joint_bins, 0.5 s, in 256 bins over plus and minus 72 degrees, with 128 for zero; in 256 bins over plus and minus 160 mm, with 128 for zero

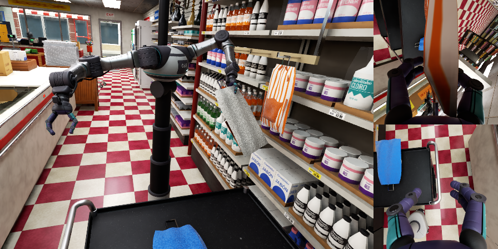R joints 105 137 78 80 89 50 -105, 43 -636 1263, 43 -43 -80, -71 -71 0, 40, tips 0 -26 96, 8 25 97, -8 25 97. L joints 126 28 30 109 52 -11 82, 381 44 1321, 32 -71 -63, 64 -33 70, 32, tips 0 22 95, 8 -22 96, -8 -21 96. Torso joints 684. Camera 648 -1001 1560, -40 84 -37, 88 46 8

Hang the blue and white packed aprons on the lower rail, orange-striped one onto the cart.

128 128 128 128 128 128 128 124 128 128 128 128 128 128 128 128 128 174 112 86 146 131 106 168 53 128 128 128 128 128 128 128 128 128 128
